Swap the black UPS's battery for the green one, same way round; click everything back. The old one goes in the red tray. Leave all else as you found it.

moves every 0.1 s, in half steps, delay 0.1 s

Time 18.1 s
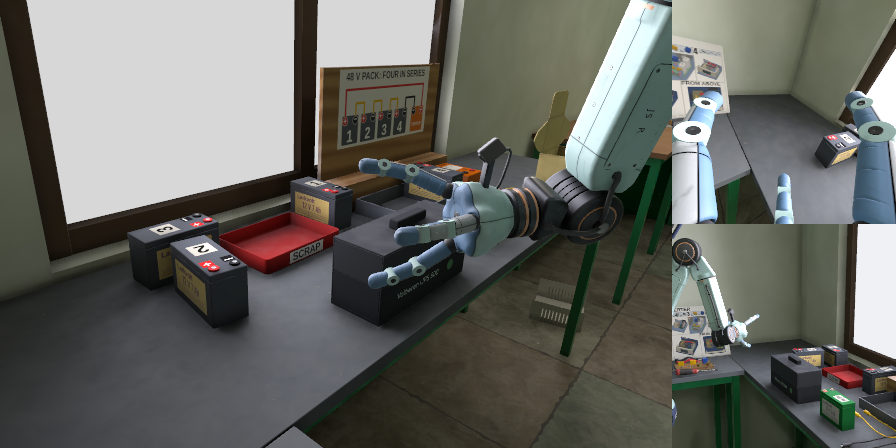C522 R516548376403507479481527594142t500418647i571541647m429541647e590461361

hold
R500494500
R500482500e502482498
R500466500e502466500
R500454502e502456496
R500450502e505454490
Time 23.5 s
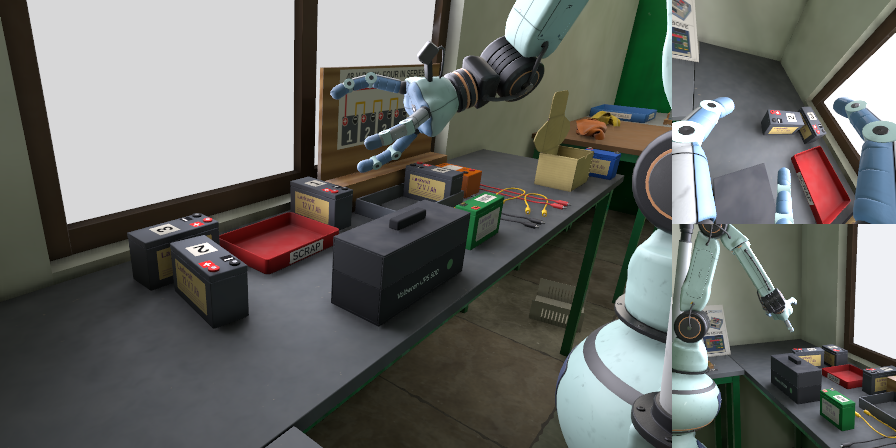C522 R510531425412542476474500597120t500432647i559534647m441534647e589437392

R511502517546486461500t500505500i490494500m510494500
R512504515544488460500t500506500i490494500m510494500
R510504514543488462500t500508500i490494500m510494500
R510504514543486462500t500508500i490494500m510494500
R511504512543486462500t500508500i496498500m504498500
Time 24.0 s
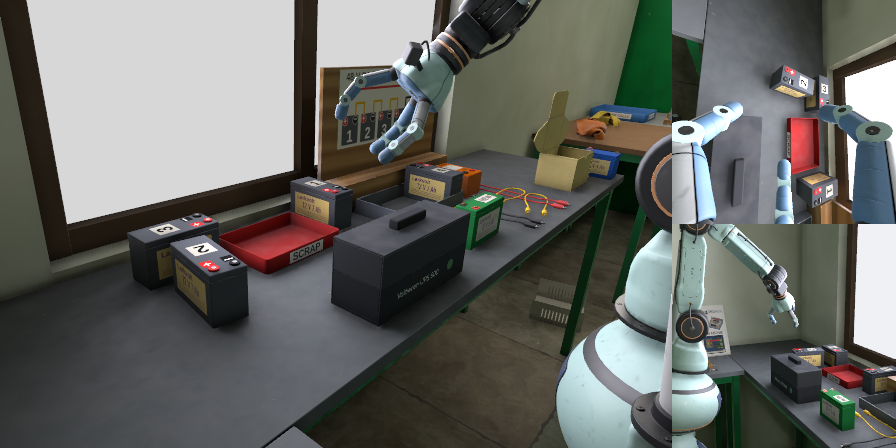C522 R514533430437577491457474587091t500442647i544525647m456525647e597434380

R511506512543486462500t500508500i496498500m504498500
R511508512546486461500t500509500i497498500m503498500
R513508517541486462500t500509500
R521512531527486461500t500509499i485491497m515491497
R534520548509488457500t500504500i499499500m501499500
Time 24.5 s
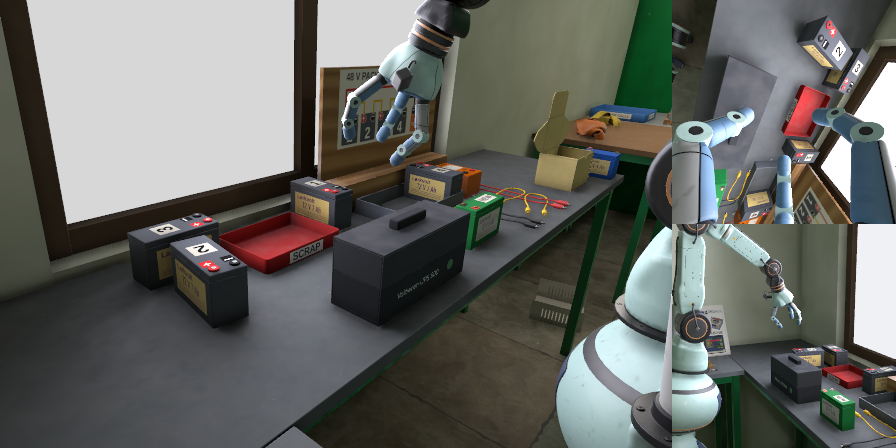C522 R518535435466593518435464566073t500455647i538522647m462522647e602434379

R545530565486494455500t500501500
R549538571471498458500
R536562553472500471500i503502500m497502500
R521582531483500483500
R509570510
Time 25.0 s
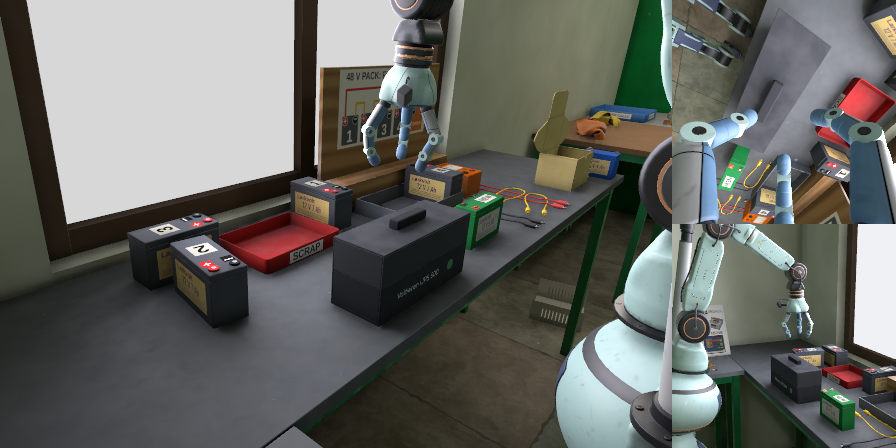C522 R529547449498600501424498565069t500457647i537521647m463521647e585437393

R504544501
R503522499
R500508500
R500502500
hold
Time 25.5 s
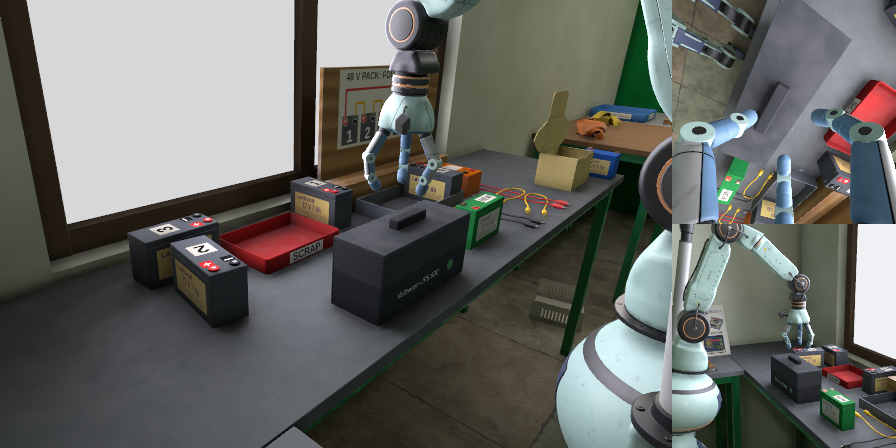C522 R530556450500600500424500565070t500457647i537521647m463521646e579440399

hold
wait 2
R508524501t500505499i494497499m506497499
R514548503500498500500t500519495i477487493m523487493
R511556504t500509499i489494498m511494498
R506550502t500497501i504502501m496502501
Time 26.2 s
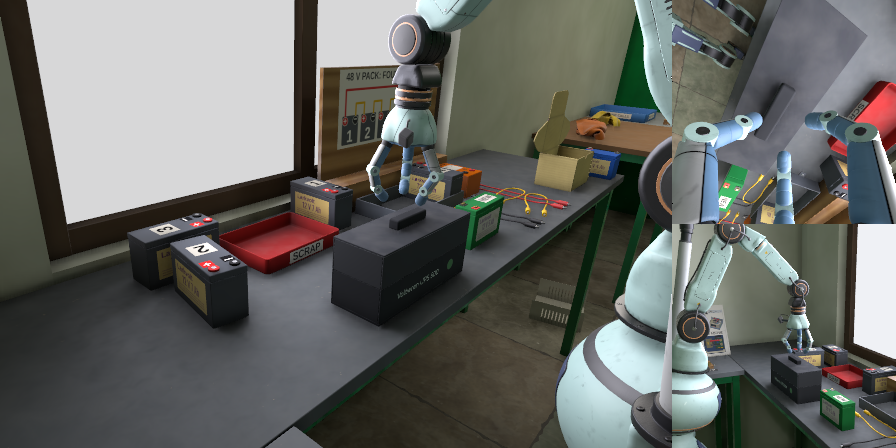C522 R532562450500600500424500565044t500468644i525515644m475515644e578441401

R503540499t500490503
R500530500
R500516500i504502501
hold
hold
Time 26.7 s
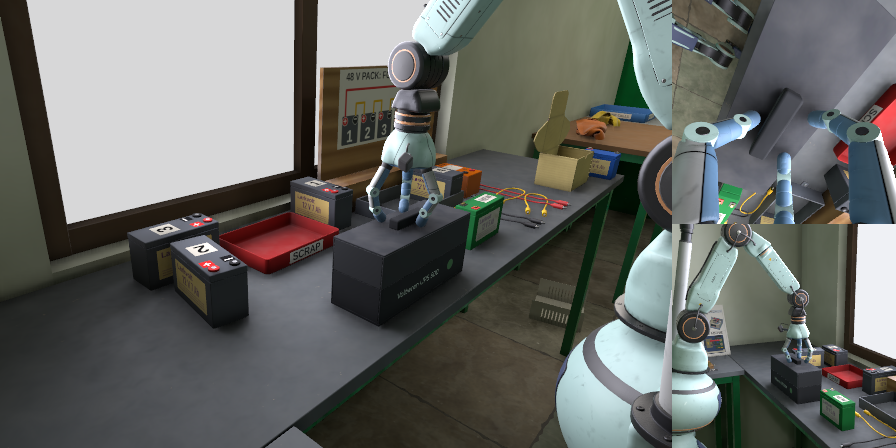C522 R533570450500600500424500565063t500461646i534520646m466520646e574444405

Ri491495500m509495500
Ri489494503m511494503
Rt500508500i489494503m511494503
R500502500t500511500i489494503m511494503
Rt500506500i488494502m511494502
Rt500501500i488495502m512494501
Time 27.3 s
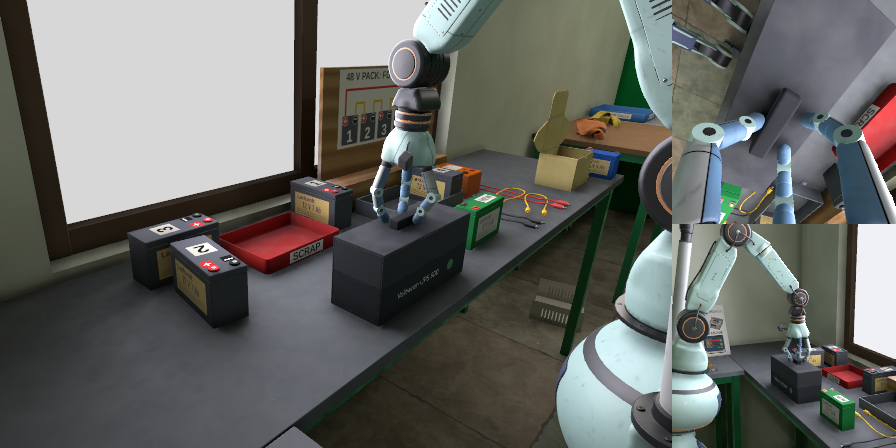C522 R532569450499600500424499565044t500467647i527515651m478513650e574444405

Rt500500499i486494500m514492498
Rt500500498i485493498m513492495
Rm508495496
Rt500501498m502498498
R506512502500500494500
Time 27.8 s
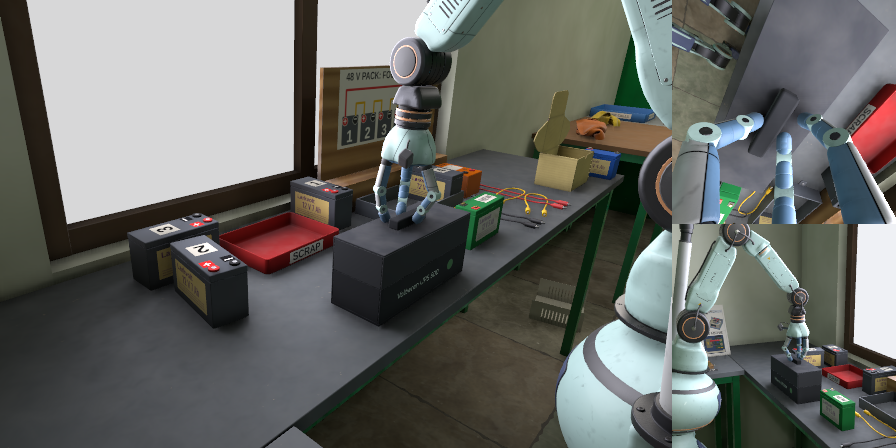C522 R532569450497600500424498565030t500465646i524513654m494503647e575443405

hold
hold
Rt500497502i481489493m502500500
Rt500513497i461478477m520489486
Rt500529488i449471455m535480466
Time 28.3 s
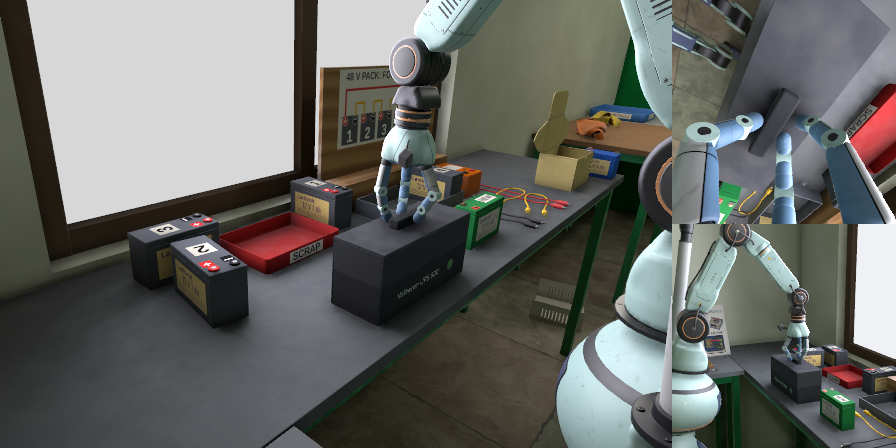C522 R532569450498600499424499565024t500464646i515508651m494503647e575444405

Rt500540477i454474442m540477448
Rt500538479i456477445m539478451
R500490500i456477446
R500476500
R500444500
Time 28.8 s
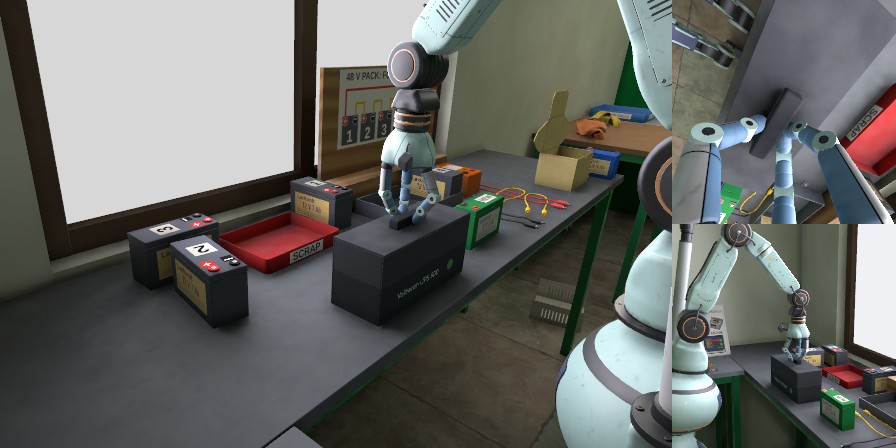C522 R533570450500600500424500565010t500470645i506501647m497501644e574444405

R501424498m539478451
R501430498
R500448500i456477445
R499470502
R500488500
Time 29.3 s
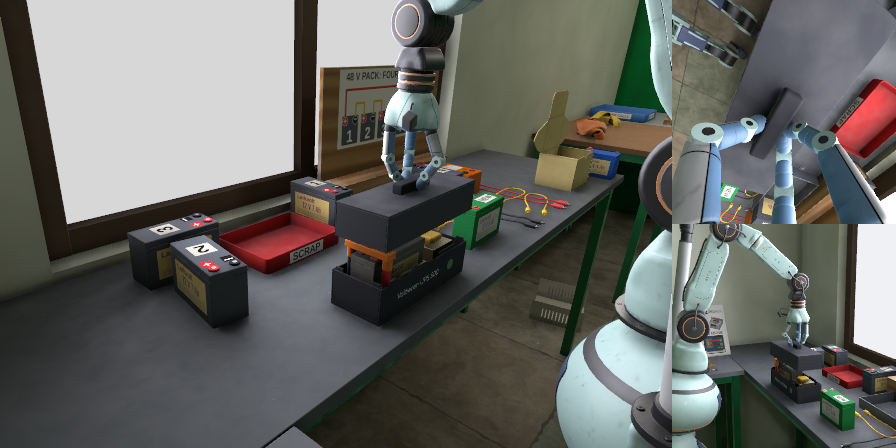C522 R533553450500600500424500565010t500470644i506501647m497501644e581440398

R500496500
hold
hold
R474498472500498500500
R447498441500496500500
R431498425500496500500
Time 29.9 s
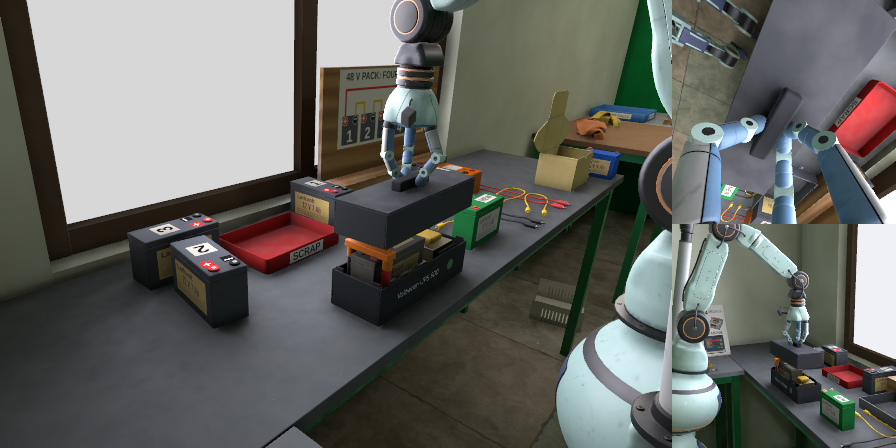C522 R531553448500600500423500564010t500470644i506501647m497501644e581439397

R428500421499496502500
R428500421499494502500
R428498421497494501500
R427498419497494501500
R427500419499494502500
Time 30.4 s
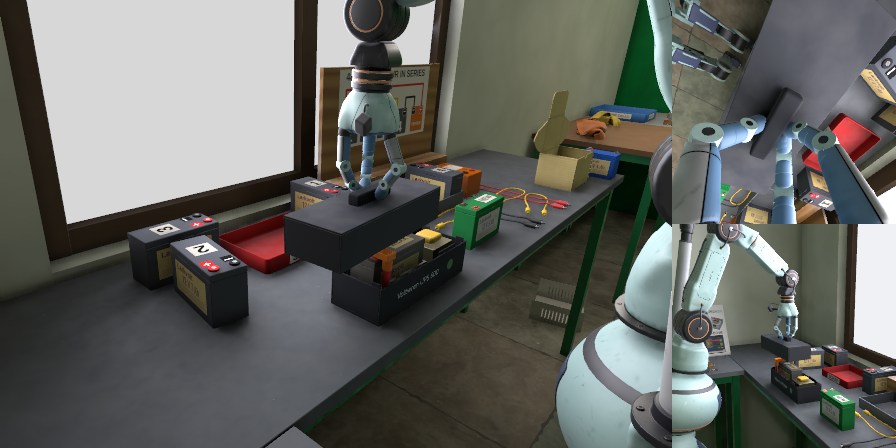C522 R511552427500600501421500561010t500470644i506501647m497501644e576440394

R426500421499492502500
R428500421497492501500
R428498421497494501500
R426498421499494502500
R426500421499492502500
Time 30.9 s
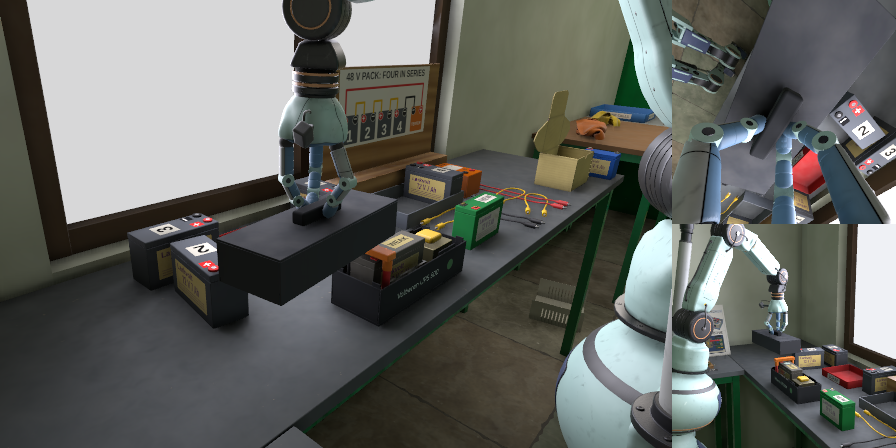C522 R492553406500600501417499556010t500470644i506501647m497501644e565444391

R428500421497492501500
R428498421497494501500
R428498421500494500500
R430500422499494502500
R428500421499494502500
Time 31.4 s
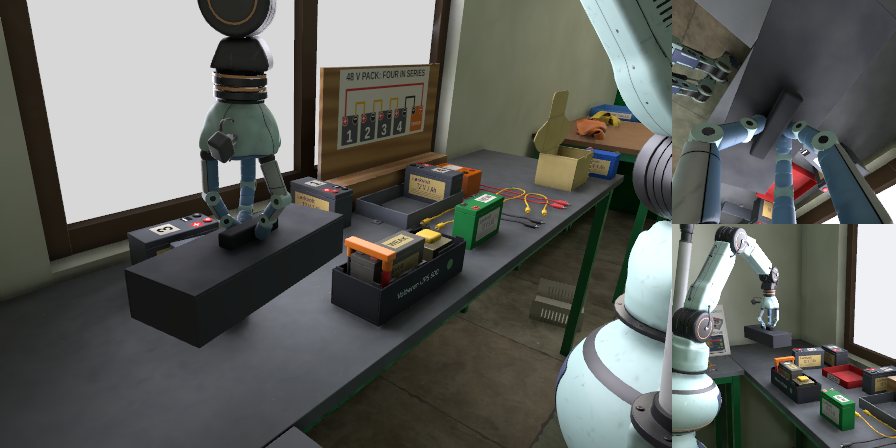C522 R472553385500600501414499550010t500470644i506501647m497501644e550451385

R429502424499494502500
R433514427499494502500
R449546441
R465576462499496502500
R483590483
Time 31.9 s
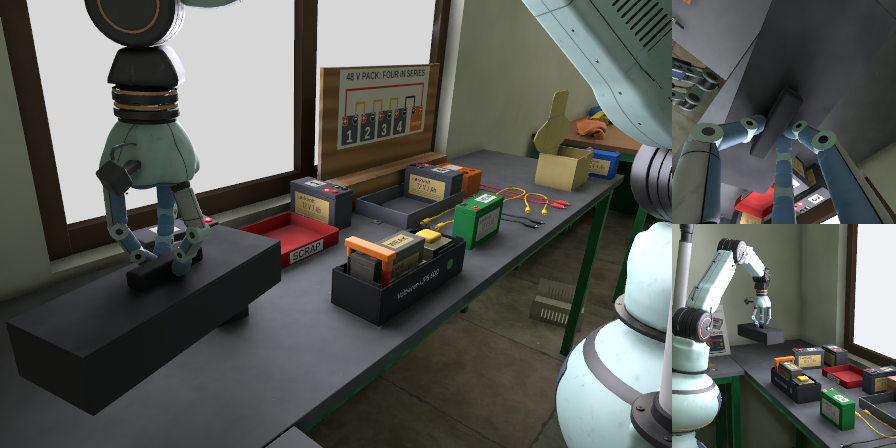C522 R454557365499600501411499546010t500470644i506501647m497501644e535463376

R495592496
R501586503
R501572503
R502558501
R500542500
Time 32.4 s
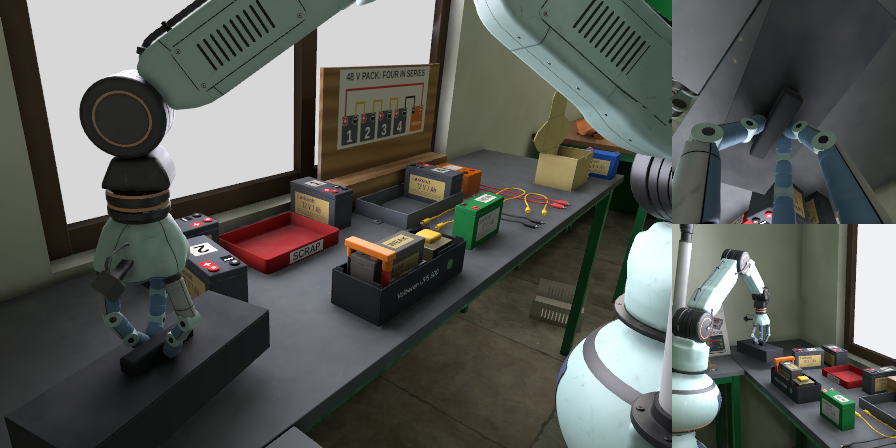C522 R452581363498600501411498545010t500470644i506501647m497501644e527473374

R500526500
R500514500
R500506500
hold
hold
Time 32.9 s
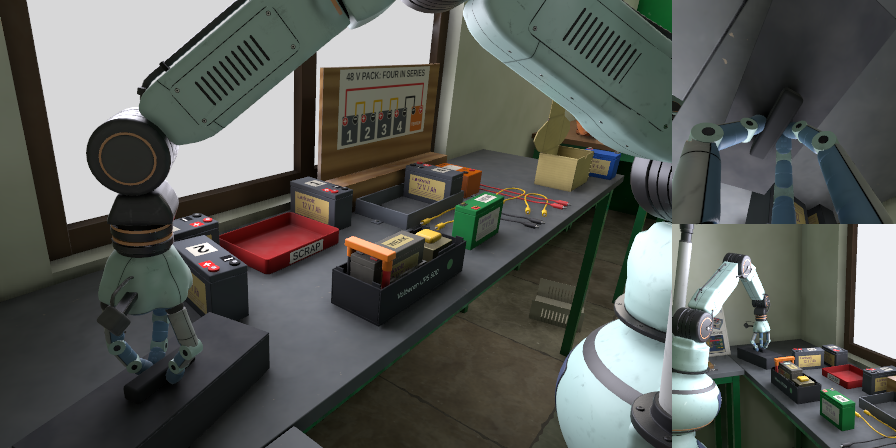C522 R452588363498600501411498545010t500470644i506501647m497501644e524476374

hold
R500500500
R500502500
R500502500
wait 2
Rt500520492i472485477m524486479
R500500500t500501500i499500500m501500500
Rt500498500i502501500m498501500
R500500500t500496500i503502499m497502500
R500500500t500490500i512507499m486508500
R500498500t500484501i520513499m477513501
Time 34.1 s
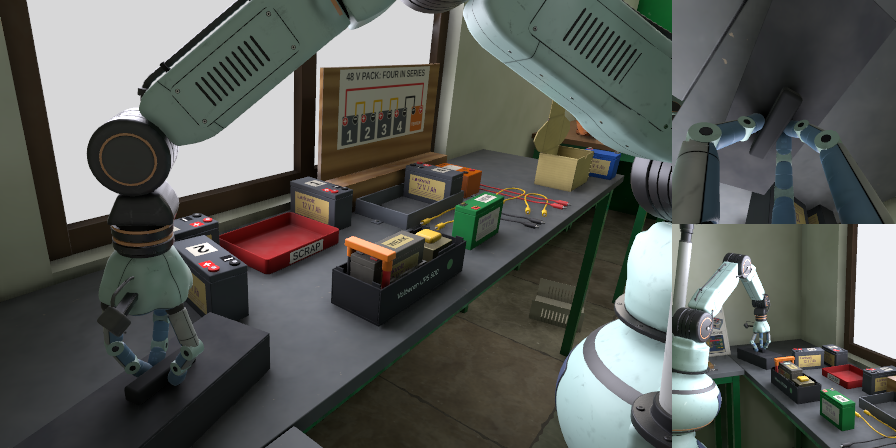C522 R452588363498600501411498545016t500466645i509503648m496503645e524476374

R500496500t500489502m478512502
R500496500t500498501i512509500
R500496500t500506501m493504501
R500496500t500509500
Rt500510500
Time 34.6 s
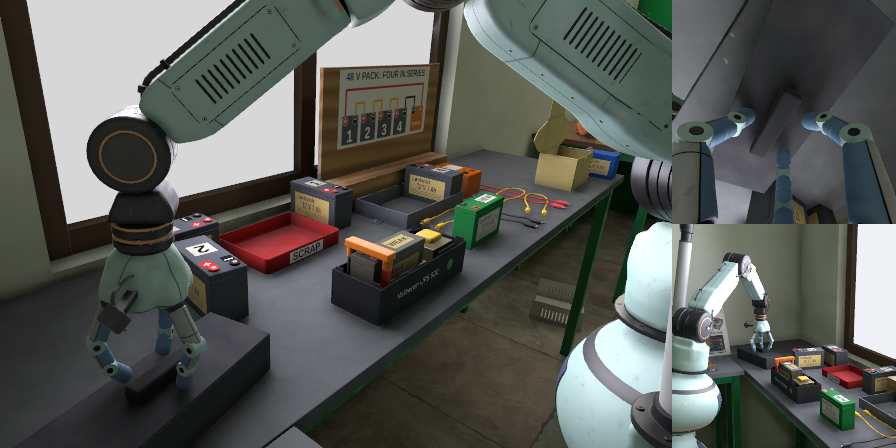C522 R452587363498600501411498545056t500456647i528516647m472515646e525476374

R500498500t500508500
hold
hold
hold
R500470500t500494500i505503500m495503500
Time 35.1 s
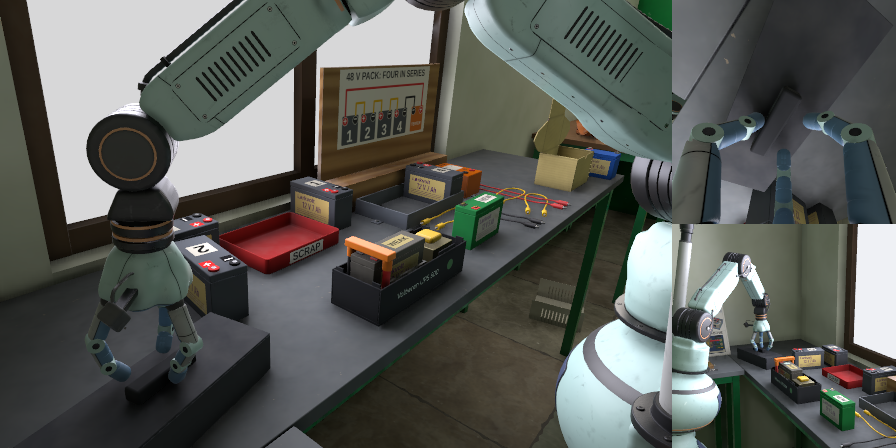C522 R452587363498600501411498545051t500466647i529517647m471516647e525475374

R501438503499502502500t500492500i506503500m494504500
R511416510498516512500t500494500i505503500
R524408521495532526500t500498500
R543422539490542539500
R561446556488544547500
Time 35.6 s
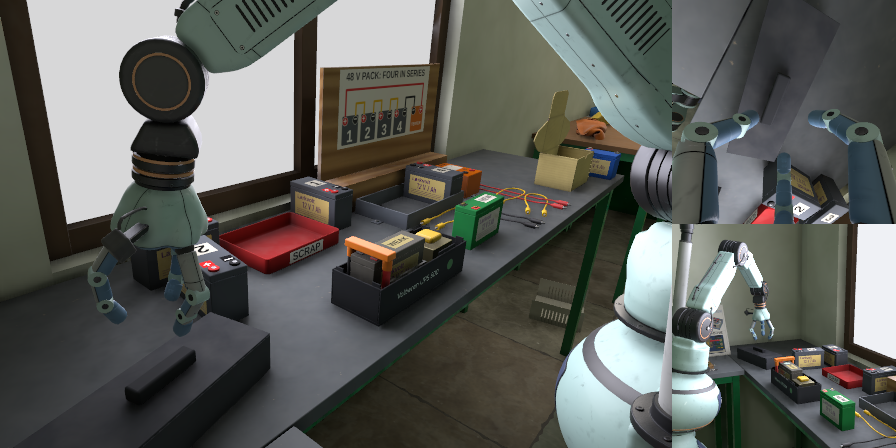C522 R454568366484599500420487559064t500460647i534520647m466520647e535463376

R571470568487548542500
R579488571485552531500
R580498573482556515500
R579498575480558501500
R579498577480560497500
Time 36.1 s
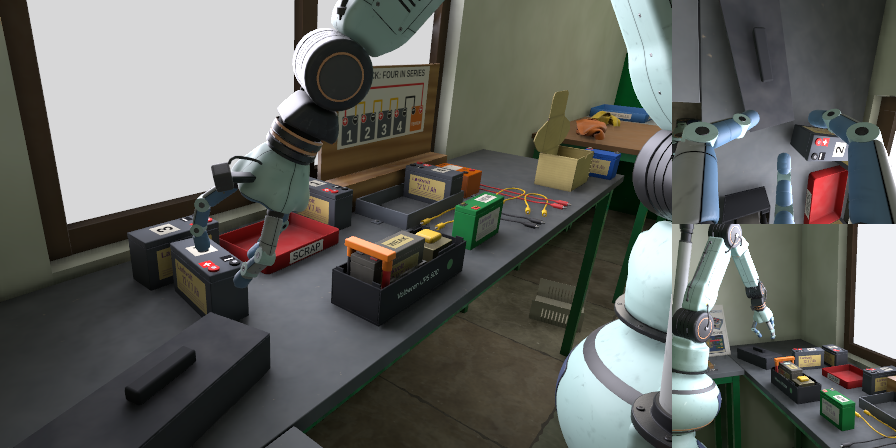C522 R474562385457590503463480590064t500460647i535520647m465520647e561444385

R579498577482560498500
R578498579482562498500
R578498579482560496500
R577498581483560488500
R574496577483556475500
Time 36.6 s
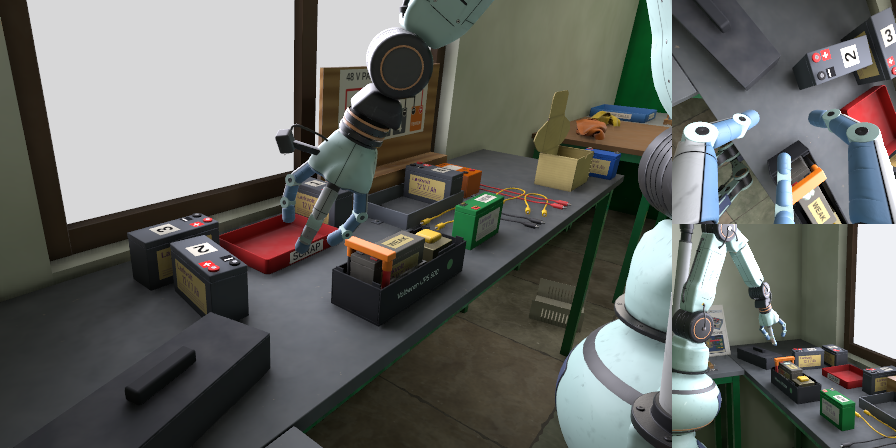C522 R496561406462592510518497598064t500460647i535520647m465520647e576439389

R571498576481552464500
R567500575479548458500
R566512572479542463500
R563524567483536471500
R538526541492522482500
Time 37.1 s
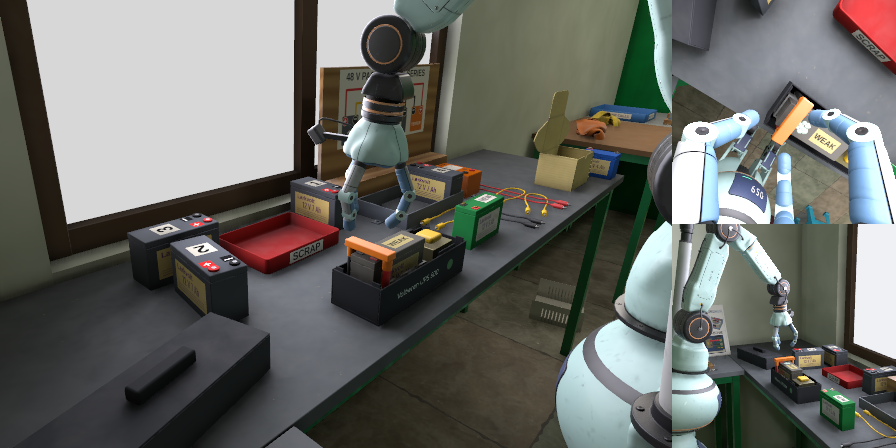C522 R516562425495600502559502580064t500460647i535520647m465520647e577440394

R512524513
R500516500
R498508499
hold
hold
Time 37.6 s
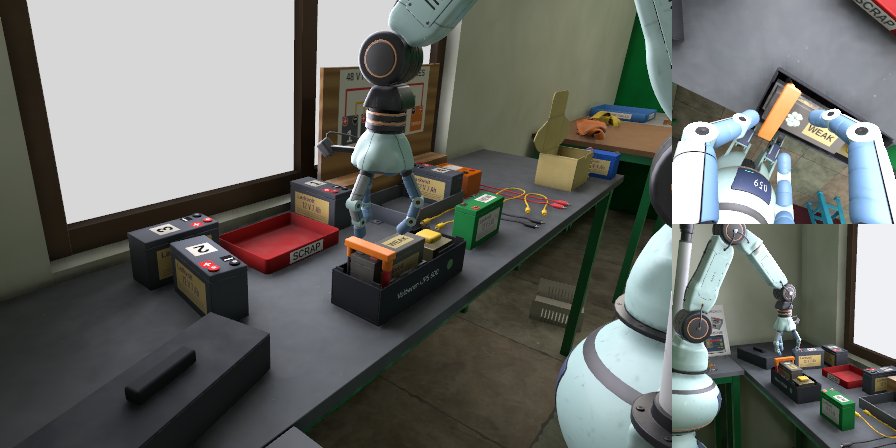C522 R520567429500600500564500576064t500460647i535520647m465520647e573442398

hold
R498528499t500506500i495497500m504497500
R496554501
R496550501t500506500m504497500
R497534501t500504500i496498500m505498500
R502516501t500511497i487492496m513493496
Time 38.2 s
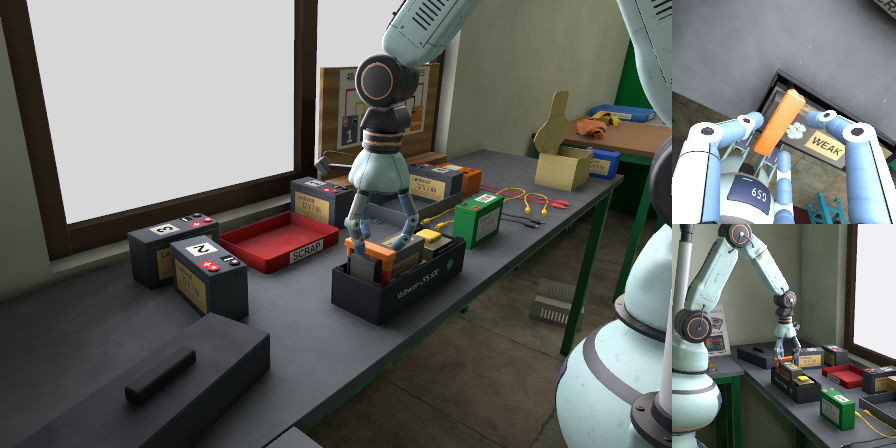C522 R519575429500600500564500577054t500465647i530518647m469518647e567445401

Rt500502500i498499500m503499500
Rt500499500
Rt500496501
Rt500504500m500501500
Rt500505500
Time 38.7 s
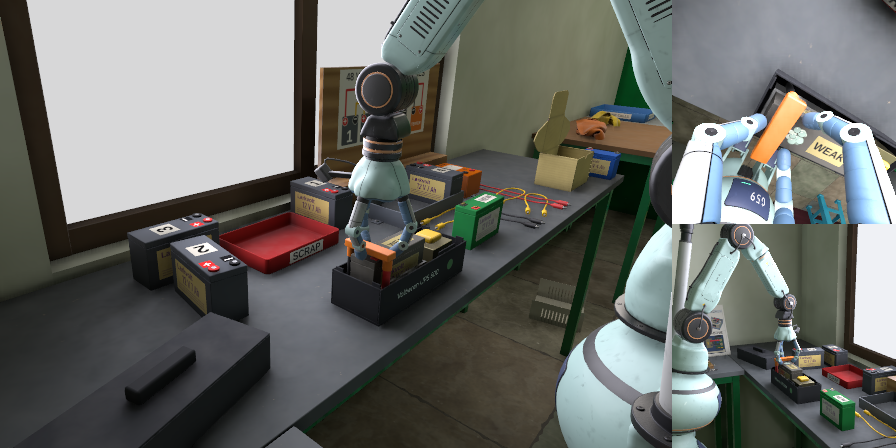C522 R519577429500600500564500577049t500469646i528516647m471516647e566446402

hold
Rt500501500i498499500m502499500
R500500500t500511496i485491495m515491495
Rt500525488i468482482m532482483
Rt500537477i454475464m546474465
Rt500535477i452475459m548475460
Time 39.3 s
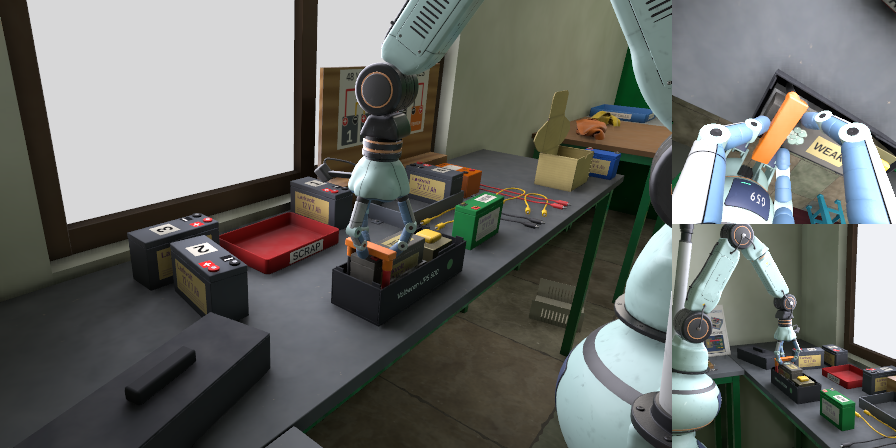C522 R519577429500600500564500577041t500477645i528513647m471514647e566446402

R499500504t500536476i470477473m546476461
R494494506t500535476i492475491m545478461
R493486502t499534475i497474493
R494478500i500473493m540479464
R496468501t499536474i498472490m532478469
